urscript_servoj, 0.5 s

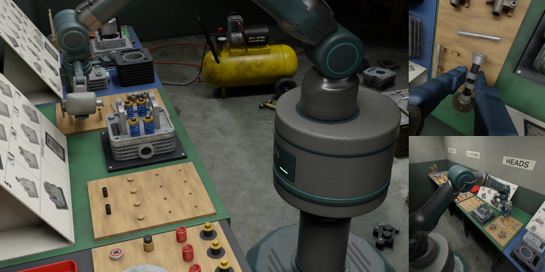R joints 6 43 77 -20 59 4, 681 -143 46, 0 -29 -96, 0 96 -29, 21. Torso joints 52. Base. Camera 668 1071 635, -22 -83 -51, -96 27 -4
servoj([0.1087, 0.7501, 1.3478, -0.3446, 1.0297, 0.0639])
rq_move(196)
set_torso([0.052])
set_base([0.000, 0.000, 0.0000])

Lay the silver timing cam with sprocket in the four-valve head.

servoj([0.0217, 0.5431, 1.5025, -0.2611, 1.0972, 0.0931])
rq_move(224)
set_base([0.000, 0.000, -0.0003])
